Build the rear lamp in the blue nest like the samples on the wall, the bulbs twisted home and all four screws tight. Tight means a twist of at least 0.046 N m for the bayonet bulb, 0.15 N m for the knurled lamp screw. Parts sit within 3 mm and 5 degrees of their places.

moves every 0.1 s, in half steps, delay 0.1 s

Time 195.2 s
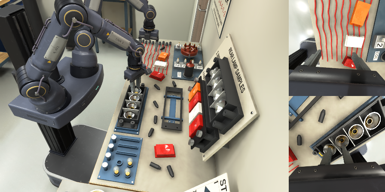C542 R491671448500600500438500422037e439561417 L508664541500600499597500474091e448555537

R497498392500482500500
R496500394500482500500
R496500394498484499500
R498498395498484499500
R497498397499484502500
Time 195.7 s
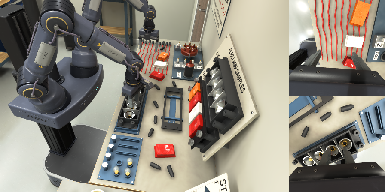C542 R491671421501600500450500413037e436560403 L508664541500600499597500474091e448555537

R497498397499484502500
R497500392500484500500
R497500392500484500500
R497498392498482499500
R498498395498482499500
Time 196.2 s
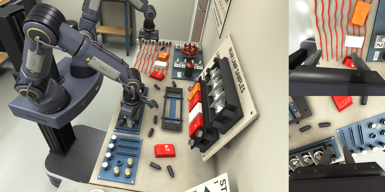C542 R491671392500600500465500406037e432561387 L508664541500600499597500474091e448555537

R497498397500484500500
R497500397500484500500
R497500400498484499500
R498506410498484499500
R497518433500486500500
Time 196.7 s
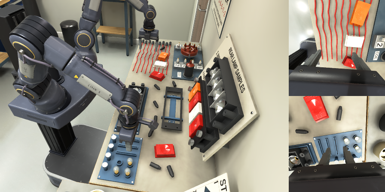C542 R490671364500600500480500402037e429564375 L508664541500600499597500474091e448555537

R497522462500490500500
R498512484
hold
hold
hold
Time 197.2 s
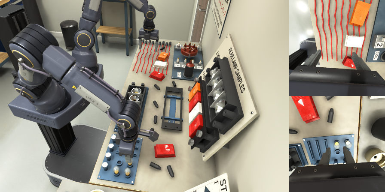C542 R490674357500600500486500401037e430567371 L508664541500600499597500474091e448555537

R496518502
R493538503
R494544501
R498536499
R497522501
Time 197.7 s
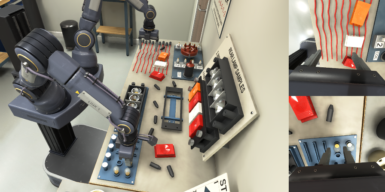C542 R489682357500600500486500401037e432570370 L508664541500600499597500474091e448555537

hold
hold
R500498500500500500496
hold
R497498501500500500496
R497498501
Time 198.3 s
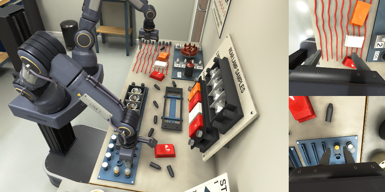C542 R490684357500600500486500401037e434571369 L508664541500600499597500474091e448555537

R498498499500500500496
hold
R497500501500500500496
R499500502500500500496
hold
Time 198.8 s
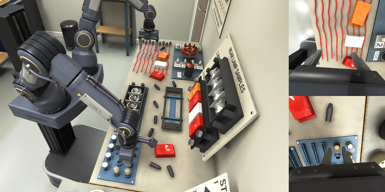C542 R489684357500600500486500401029e434571369 L508664541500600499597500474091e448555537

R498498499500500500496
hold
R497498501498500499496
R497494501498500499505
R497472501
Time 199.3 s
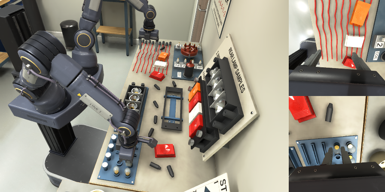C542 R489684357500600500486500401024e434571370 L508664541500600499597500474091e448555537

R499450502
R500432507500498500500
R498428518502494501500
R498446547502482501500
R498472571500470500500
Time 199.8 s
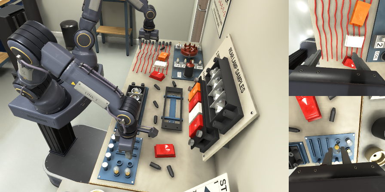C542 R490670359500600500488500401024e427565372 L508664541500600499597500474091e448555537

R499486588500464500500
R497494594500464500500
R497500594500464500500
R497500594500464500500
R497500594500464500500
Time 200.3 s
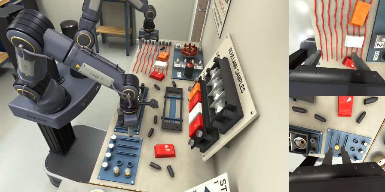C542 R489667382500600499520499402024e427561379 L508664541500600499597500474091e448555537

R497500594500464500500
R496500596502462501500
R497498594503462499500
R497498592501464498500
R497500594500464500500
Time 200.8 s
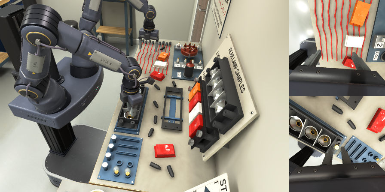C542 R489667409500600500553500415024e431560386 L508664541500600499597500474091e448555537

R497500594500464500500
R499500595502464501500
R497500594502464501500
R497502594501466498500e533516537
R497514577501470498500
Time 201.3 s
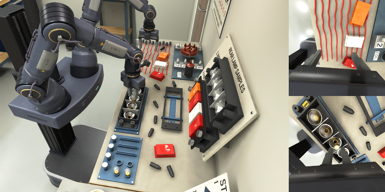C542 R489667435499600500579500438024e439563396 L508664541500600499597500474091e448555537

R498530554500478500500
R498542525501488498500
R498544506501496498500
R497530498
hold
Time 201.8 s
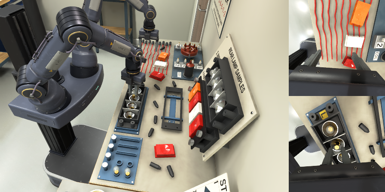C542 R489677448500600500588500453024e448568404 L508664541500600499597500474091e448555537

hold
hold
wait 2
R501498498
R501500498
R499506497
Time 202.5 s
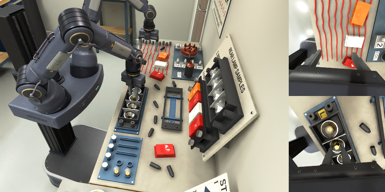C542 R489677448500600500588500453024e448568404 L508664541500600499597500474091e448555537

R499508497
R498510499
R498510499
R497510501
R497510501
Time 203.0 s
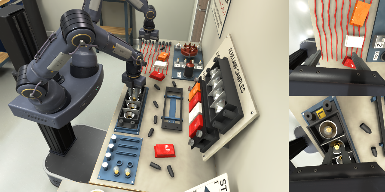C542 R490680448500600500588500453024e449570404 L508664541500600499597500474091e448555537

R497510498
R497510498
R498506499
R498502499
hold
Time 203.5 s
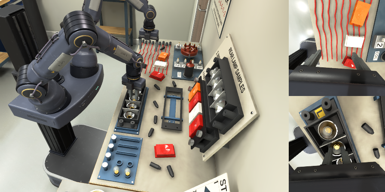C542 R489682448500600500588500453024e450571405 L508664541500600499597500474091e448555537

hold
R498500499500546500500
R498500499500590500500
R498500499500606500500
R498500499500608500500
R498500499500608500500
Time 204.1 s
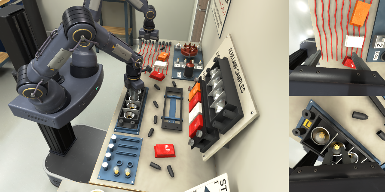C542 R489683448499600500542500409024e448568412 L508664541500600499597500474091e448555537

R499500497500606500500
R499498497498606499500
R499498497498602499500
R499498497498578499500
R498498496498550499500
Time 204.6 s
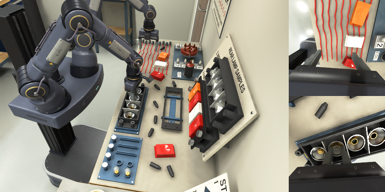C542 R489683448499600500454500411024e444566421 L508664541500600499597500474091e448555537

R498498496500530500500
R498498496500518500500
hold
hold
R497498498500500500510
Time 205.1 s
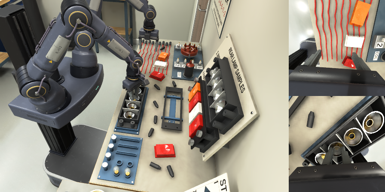C542 R490683448500600500432500427024e443565424 L508664541500600499597500474091e448555537

R497498498500500500508
hold
hold
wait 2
R498496499
R497476498
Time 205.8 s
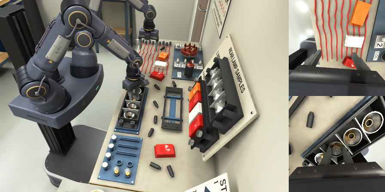C542 R490683448500600500432500427032e443565424 L508664541500600499597500474091e448555536

R497454493500498500506
R494446469500494500500
R491452441500490500500
R488470417500488500500
R487488405500484500500
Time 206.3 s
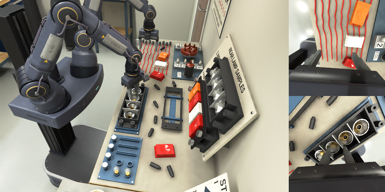C542 R489672441500600500435500424038e437560417 L508664541500600499597500474091e448555537

R485496399500484500500
R485498399500484500500
R484500401500484500500
R485500399498482499500
R485500399498482499500
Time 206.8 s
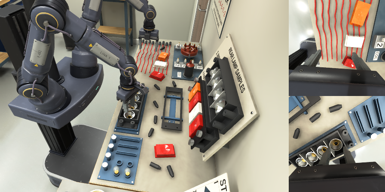C542 R485671414500600501447501415038e431557400 L508664541500600499597500474091e448555537

R487498400500484500500
R485498399500484500500
R487500397499484502500
R487500397500484500500
R485498399498482499500
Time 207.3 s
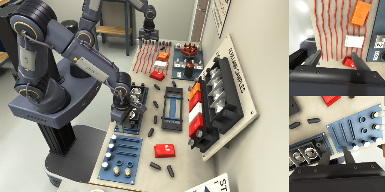C542 R482671386500600501461500408038e426558386 L508664541500600499597500474091e448555537

R484498401498482499500
R485500399500484500500
R488500403500484500500
R487502407500484500500
R489514433498486499500
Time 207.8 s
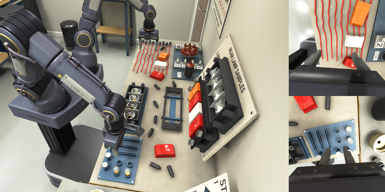C542 R478671358500600501477501403038e422561375 L508664541500600499597500474091e448555537

R493524457497488501500
R496516481
R499504494
hold
hold
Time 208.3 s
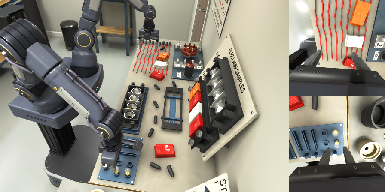C542 R477674347500600500485500401038e423564370 L508664541500600499597500474091e448555537

R497518501501500498500
R496538502
R499544502
R499538502
R497522501
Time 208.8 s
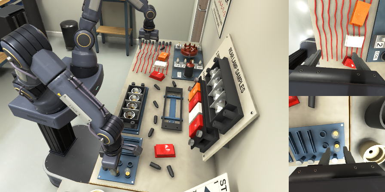C542 R477682348500600501485501401038e426567368 L508664541500600499597500474091e448555537

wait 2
R498498499500500500496
hold
R499498502500500500496
R499498502
hold
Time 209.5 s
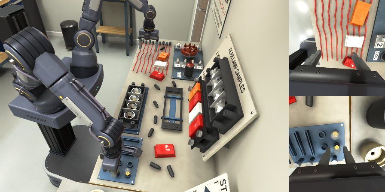C542 R477684348500600500485500401038e427568368 L508664541500600499597500474091e448555537

R498500499500500500496
hold
R497498501500500500496
hold
R499498502498500499496
hold
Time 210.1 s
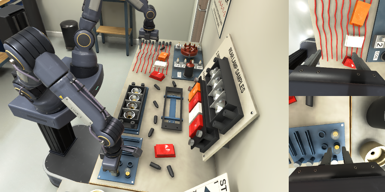C542 R477684348500600500485500401030e427568368 L508664541500600499597500474091e448555537

R498500499500500500496
hold
hold
R499498502500500500496
hold
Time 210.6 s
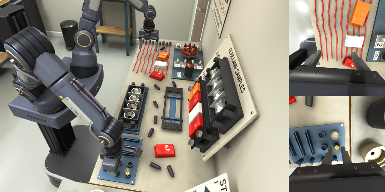C542 R477684348500600500485500401024e428568368 L508664541500600499597500474091e448555537

R497494501
R498472499501500498496
R499448502501500498496
R500432507500498500505
R501428517500494500500
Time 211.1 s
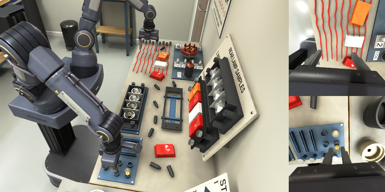C542 R477677348501600500485501401024e424565369 L508664541500600499597500474091e448555537

R502446540500482500500
R504470565500470500500
R508486582500466500500
R510496590500464500500
R510498593500462500500
